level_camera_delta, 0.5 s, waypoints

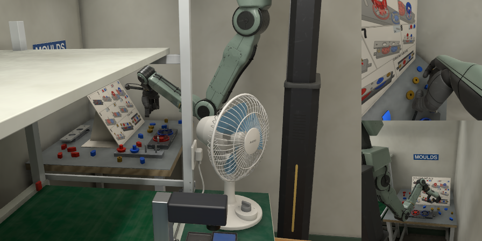R -175 486 1802, 0 100 0, 7 0 100, 26, tips 22 25 129, 22 88 130, 8 52 89, -13 49 79. Base. Camera 1371, -1 27 96, 100 3 0

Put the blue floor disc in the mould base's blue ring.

R500546500500500500501t500500500i500500500m500500500r500500500
